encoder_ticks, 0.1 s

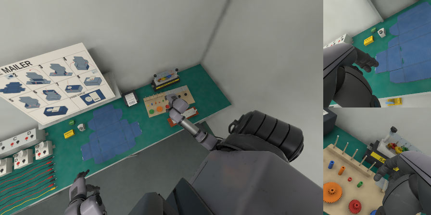R joints -18 3 112 -16 -59 35, 381 -331 946, 5 2 -100, 88 -47 4, 45, tips 15 5 122, 24 87 123, 5 43 74, -11 40 66, -27 37 59. L joints -20 24 124 14 -66 14, 381 347 1005, 0 0 -100, -100 0 0, 96, tips 15 12 123, 26 -105 124, 5 -106 125, -16 -106 122, -40 -102 103. Torso joints 640. Base. Camera 197 -42 1727, 24 -27 -93, -74 -67 0
1842,2088,3319,1865,1375,2447,45,15,5,122,24,87,123,5,43,74,-11,40,66,-27,37,59,1823,2317,3459,2206,1302,2210,96,15,12,123,26,-105,124,5,-106,125,-16,-106,122,-40,-102,103,640,0,0,2048

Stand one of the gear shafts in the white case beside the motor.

1937,2134,3219,1951,1411,2358,32,15,16,109,23,78,111,5,43,74,-11,40,66,-27,37,59,1823,2317,3459,2207,1302,2210,96,15,12,123,26,-105,124,5,-106,125,-16,-106,122,-40,-102,103,640,0,0,2048
